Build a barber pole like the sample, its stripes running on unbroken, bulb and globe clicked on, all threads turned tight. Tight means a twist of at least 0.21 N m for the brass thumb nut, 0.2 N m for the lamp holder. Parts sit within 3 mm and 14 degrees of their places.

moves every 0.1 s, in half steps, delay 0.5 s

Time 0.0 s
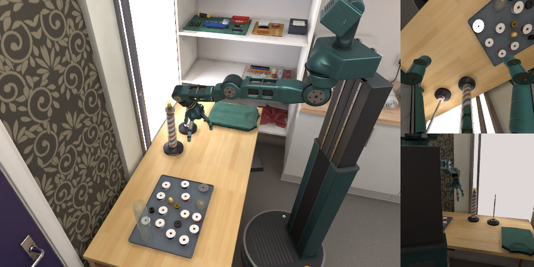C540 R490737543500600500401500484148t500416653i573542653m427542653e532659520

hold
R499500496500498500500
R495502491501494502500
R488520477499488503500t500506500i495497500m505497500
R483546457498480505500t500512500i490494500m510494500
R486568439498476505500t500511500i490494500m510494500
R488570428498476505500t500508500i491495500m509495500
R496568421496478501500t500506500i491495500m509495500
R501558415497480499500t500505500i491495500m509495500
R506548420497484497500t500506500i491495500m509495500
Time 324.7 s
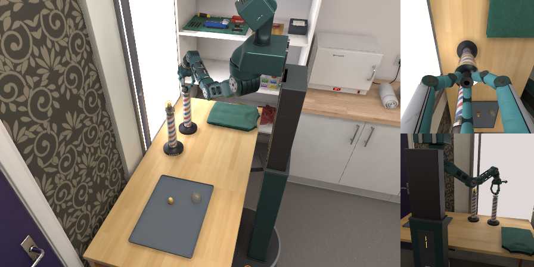C540 R474732643500600500564500423022t500480651i516510651m484509651e513697575

R500500502500400502500
R500498502500414502500t500499500i501501500m499501500
R502498500500428500500t500500501i499500501m501500501
R500498498500456500500t500502501i498499501m503498501
R500500498t500503501i497498501
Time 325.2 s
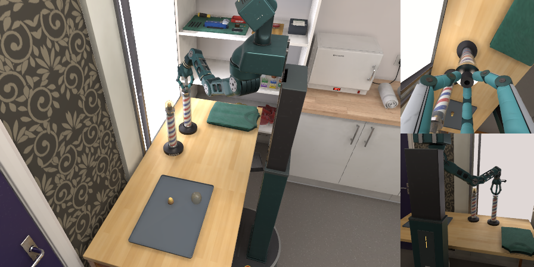C540 R474732643501600500596499471026t500478651i518510651m482511652e514693578

R500502500500500500500t500499500i499500500m501500500
R500500500500508500500t500503498i496497497m505497497
R500502500500534500500t500506497i492495495m509495495
R500502500500564500500t500507497i490494495m510494495
R500500500500582500500t500507497i491495496
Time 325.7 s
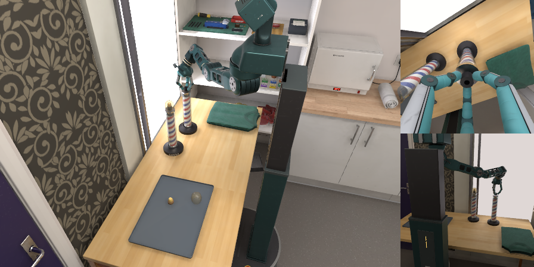C540 R474732643500600500595500532025t500478652i518510652m482510653e514675587

R500500500500596500500m510494495
R500500500500606500500m509495495
R500500500500610500500m510494495
R500500500500598500500t500505498i494496497m507496497
R500500500502560500500t500501499i498499499m502499499
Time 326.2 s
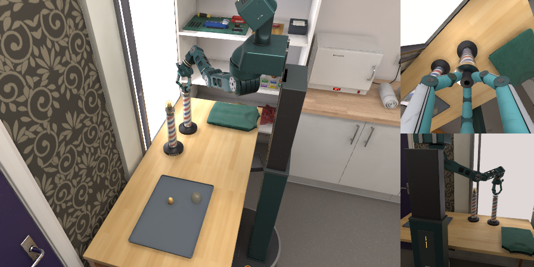C540 R474732643500600500600500500022t500480651i516509651m484509652e515684584

R500498500502508500500t500499500i501500500m499500500
R500500500500448498500t500498500i501501500m499501500
R500500500498406498500t500498500i501501500m498501500
R502500502500388500500
R500500502500390502500t500501500
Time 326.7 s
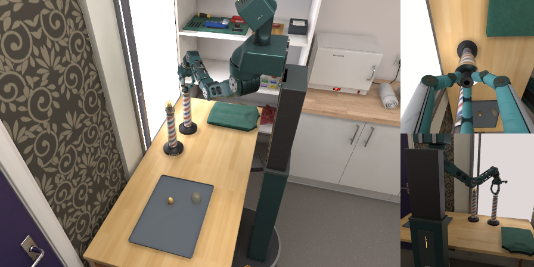C540 R474732643500600500563500422022t500480651i516509651m484509652e513697574

R500500500500404502500t500501500
R498498500500418502500t500500501i502501500m498501500
R500498500500434500500t500501501i498499501m503498500
R500498500500462500500t500503501
Rt500501500i499500500m501500500
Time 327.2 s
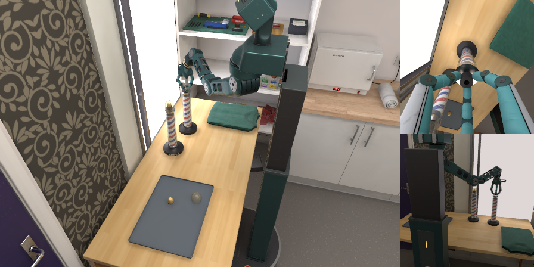C540 R474732643501600500597499475027t500477651i518510652m481511652e515692578

Rt500504498i495497497m505497497
R500502500500512500500t500507496i490494494m509495495
R500500500500542500500t500510496i487493494m512493494
R500500500500568500500
R500500498500584500500t500506497i492496496m508495496
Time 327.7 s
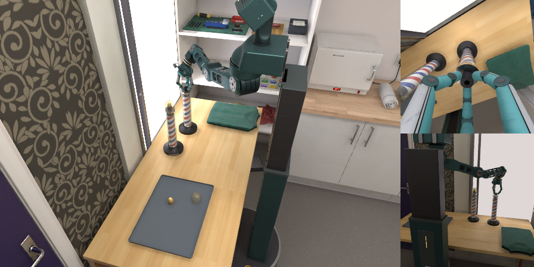C540 R474732643500600500595500531024t500479653i518510653m483510652e514675587

R500500498500598500500
R500500500500608500500t500507497i491495496m509495496
R498500500500610500500t500509497i490494495m510494495
R498498500500592500500t500505498i495497497m506497497
R498498500500550500500t500500499i499500500m501500500
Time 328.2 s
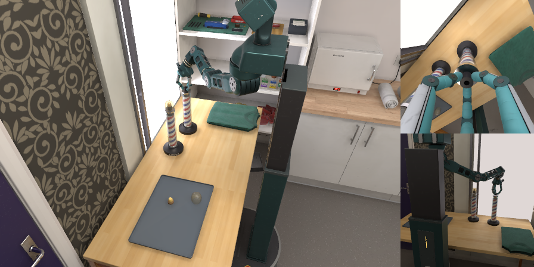C540 R474732643500600500600500497021t500481652i516509652m484509651e515684583

R500500500500516500500t500499500i501500500m499500500
R500500500t500498500i501501500m499501500
Rt500498500m499501499
Rt500498500i501501500
Rt500499500
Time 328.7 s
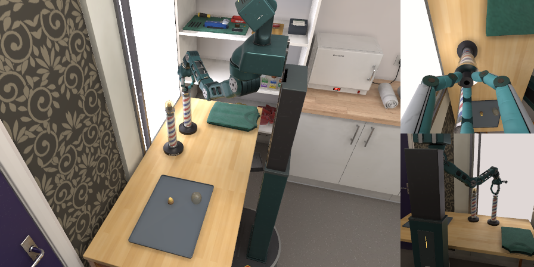C540 R474732643500600500562500421022t500480652i516510652m484509651e513697574

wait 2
Ri502501500m499501501
Rt500499500m498501501
Rt500498501i502501500m498501501
Rm498501501
hold
R500502500500494500500
R500502498500458500500
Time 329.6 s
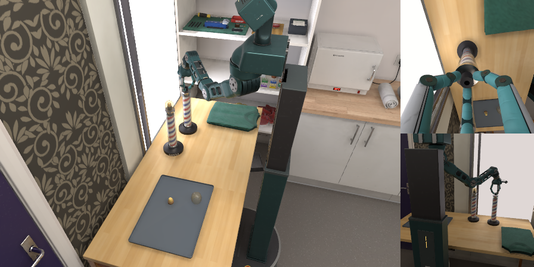C540 R474732643500600500560500420028t500477651i519511652m481511651e512697574

R502500500500416500500
R502498502500392500500i501500500
R500498502500388500500
R500498502500400502500
R498498502500412502500
R500500500500426502500t500503500i499499500m502499500
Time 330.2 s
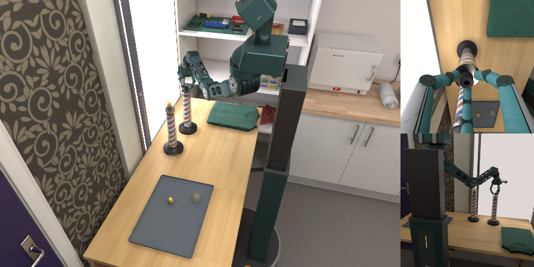C540 R474732643500600500575500434032t500475652i521512652m479512652e513697574

R500500500500454502500t500505500i497498500m504498500
Rt500505500m504497500
R500500500500500500500i497498500m504498500
R500500500500508500500t500501499i499500500m501499499
R500500500500536498500t500505498i496498498m505497497
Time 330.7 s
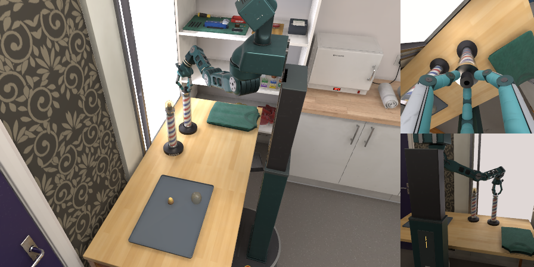C540 R474732643500600500598500519032t500475652i521512652m479512652e515682584

R502500500500566498500t500506497i495497497m507496496
R500500500502584500500t500507497i495497497
R502500500502598500500t500507497i494496497m507496497
R502500500500608500500t500508497i492495497m508495496
R502500500500612500500t500510496i491495496m510494495
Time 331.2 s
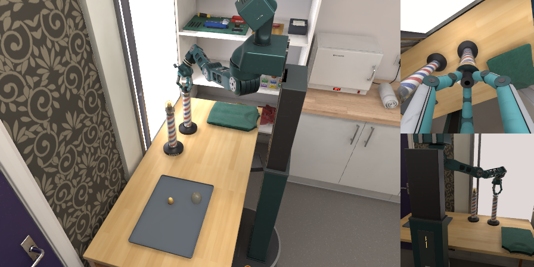C540 R474732643500600499596500527024t500479653i518510652m483510652e514676587

R500498500500594500500t500506498i495497498m506497498
R500498500502554500500t500501500i500500499m501499500
R502498500500502500500t500499500i501501500m499500500
R502500498500444500500t500498500i501501500m499501500
R502500500500404498500t500498500i502501500m498501500
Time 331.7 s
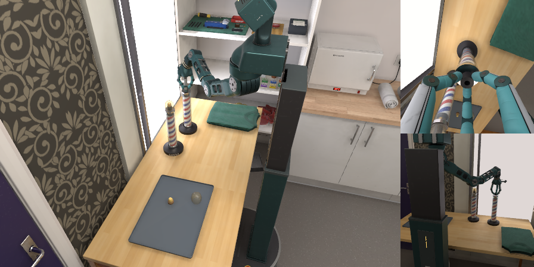C540 R474732643500600500583500445021t500480652i516509651m484509651e514694577

R502500502500386500500
R500500502500390502500t500499500i501500500
R500500500500404502500t500498499m498501499
R498498500500416500500
R498498500500436500500t500505500i498499501m503498501
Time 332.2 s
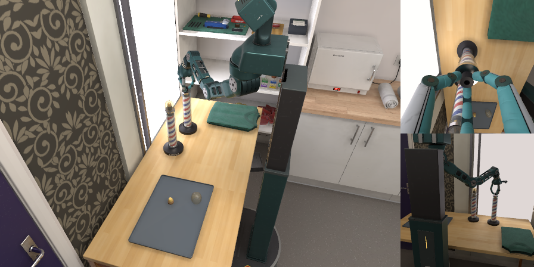C540 R474732643500600500579500439025t500478653i518510651m482510652e513697575

R500498498500468500500t500504500m502499501
Rt500504501i497499501m503498501
Rt500502499i497498499m503498499
R500502500498518500500t500506497i493496496m507496496
R500502500500550500500t500507497i492495496m508495496
